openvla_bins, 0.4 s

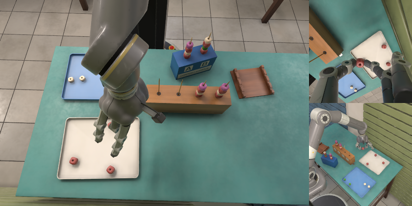R -71 42 541, -4 42 91, -60 72 -36, 18, tips 0 -23 175, 30 99 176, 0 19 177, -30 97 176. Base. Camera 1512, 1 -37 -93

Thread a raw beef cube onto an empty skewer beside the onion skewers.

179 77 105 130 106 75 6 128 128 128 128 128 128 128 127 128 128 126 129 128 128 128
